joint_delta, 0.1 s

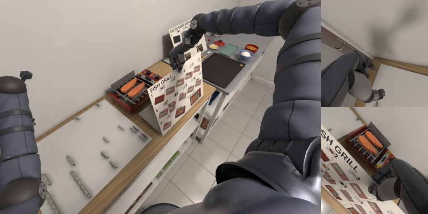R joints -60 126 37 74 130 -48 -32, 592 -413 277, -18 -10 -98, 82 53 -21, 0, tips 15 39 124, 21 54 125, 3 50 126, -12 47 122, -27 50 109. L joints 49 0 -7 68 -30 -101 62, 672 280 217, 0 0 -100, -40 -92 0, 33, tips 15 -13 125, 15 -81 126, 7 -43 74, -10 -41 66, -21 -39 60. Torso joints 848. Base. Head -30 50. Camera 117 -39 705, 56 -32 -77, -50 -87 0

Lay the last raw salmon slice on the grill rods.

R472524514465518501489500t500517493i499490496m501493496r500499499l500500500 L500500500502500498499501t500500500m500500500r500500500l500500500 B500500500
